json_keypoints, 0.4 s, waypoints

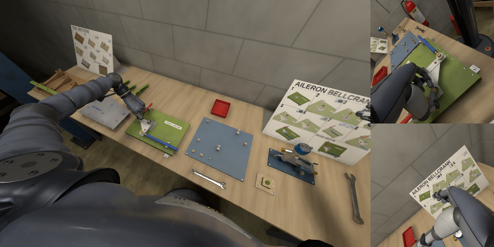R 462 -384 359, 58 69 -43, 63 -72 -29, 96, tips 15 -12 123, 21 106 124, 4 106 125, -13 107 122, -28 104 102. L 453 398 45, 1 -1 -100, 35 94 0, 2, tips 18 -34 106, 19 -57 108, 7 -45 62, -10 -43 56, -22 -41 51. Base. Head 17 56. Camera 119 21 612, 54 16 -83, 29 -96 0
{"right": {"points": [391.9, -466.5, 410.6, 425.1, -342.2, 375.7, 498.4, -425.4, 341.8], "thumb": [14.9, -12.0, 123.1], "index": [21.1, 105.6, 124.2], "middle": [3.9, 106.3, 125.3], "ring": [-12.5, 106.7, 121.6], "little": [-28.1, 104.4, 102.2]}, "left": {"points": [451.5, 398.6, 164.8, 456.5, 408.2, 44.8, 448.5, 387.2, 44.9], "thumb": [17.8, -33.8, 106.4], "index": [19.2, -57.3, 107.9], "middle": [6.6, -45.0, 62.3], "ring": [-10.1, -43.3, 55.7], "little": [-21.9, -41.5, 50.8]}, "base": [0.0, 0.0, 0.000], "head": [0.293, 0.972]}

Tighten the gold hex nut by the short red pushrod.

{"right": {"points": [391.9, -466.6, 410.4, 425.0, -342.3, 375.6, 498.4, -425.5, 341.7]}, "left": {"points": [450.2, 396.5, 163.5, 459.7, 401.2, 43.6, 441.5, 393.0, 43.5], "thumb": [18.7, -42.9, 102.0], "index": [20.6, -48.2, 102.8], "middle": [6.6, -44.3, 63.1], "ring": [-10.2, -43.6, 55.4], "little": [-21.5, -41.5, 50.9]}, "base": [0.2, 0.0, 0.000]}
